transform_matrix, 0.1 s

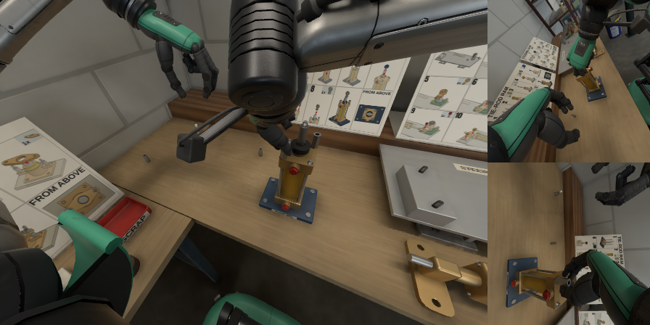R 411 78 1044, 29 -42 -86, 74 67 -8, 16, tips 16 32 124, 24 62 125, 7 63 125, -9 41 58, -22 40 53. L 437 290 1122, 1 -1 -100, -35 94 -1, 40, tips 15 -20 125, 23 -74 125, 6 -75 126, -10 -41 66, -22 -39 60. Base. Head 24 36. Camera 154 36 1256, 63 33 -71, 40 -91 -7
right matrix: -0.608 0.737 0.294 0.411 0.608 0.671 -0.425 0.078 -0.511 -0.079 -0.856 1.044; gripper: 0.016; thumb: 0.016 0.032 0.124; index: 0.024 0.062 0.125; middle: 0.007 0.063 0.125; ring: -0.009 0.041 0.058; little: -0.022 0.040 0.053
left matrix: -0.937 -0.350 0.007 0.437 -0.350 0.937 -0.006 0.290 -0.004 -0.008 -1.000 1.122; gripper: 0.040; thumb: 0.015 -0.020 0.125; index: 0.023 -0.074 0.125; middle: 0.006 -0.075 0.126; ring: -0.010 -0.041 0.066; little: -0.022 -0.039 0.060
base: 0.000 0.000 0.000
head: 0.420 0.630

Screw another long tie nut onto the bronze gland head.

right matrix: -0.832 0.304 0.464 0.411 0.225 0.950 -0.219 0.076 -0.507 -0.078 -0.859 1.043; gripper: 0.017; thumb: 0.016 0.031 0.124; index: 0.024 0.063 0.125; middle: 0.006 0.063 0.125; ring: -0.009 0.040 0.062; little: -0.021 0.040 0.056
left matrix: -0.937 -0.350 0.006 0.437 -0.350 0.937 -0.005 0.290 -0.004 -0.007 -1.000 1.122; thumb: 0.015 -0.019 0.125; index: 0.023 -0.074 0.126; little: -0.022 -0.039 0.059
